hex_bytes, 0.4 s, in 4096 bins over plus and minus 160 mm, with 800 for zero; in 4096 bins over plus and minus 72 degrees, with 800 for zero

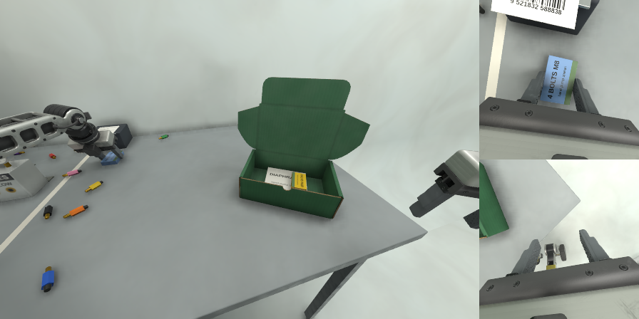R 362 235 179, 4 99 17, 96 0 -28, 70. L -490 328 515, -11 88 45, 97 0 23, 49. Base. Head 18 34. Camera 346, 0 55 83, 100 0 0

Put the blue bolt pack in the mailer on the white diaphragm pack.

8058018018008008005E389E8126988018027FC9F5800800800800800
